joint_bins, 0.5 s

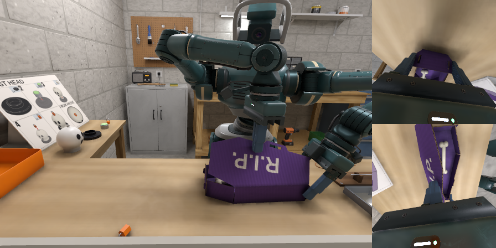R joints 115 17 -109 85 -65 81 -43, 483 -42 144, 0 1 -100, -97 -26 -1, 0. L joints 103 44 -117 108 -70 44 -31, 446 90 31, 5 -50 -87, 99 11 0, 85. Torso joints 338. Base. Camera 938 -144 341, -94 -16 -31, -18 98 2

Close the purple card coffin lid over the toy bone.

120 143 118 173 109 103 156 1 128 128 128 128 128 128 128 183 128 128 128 128
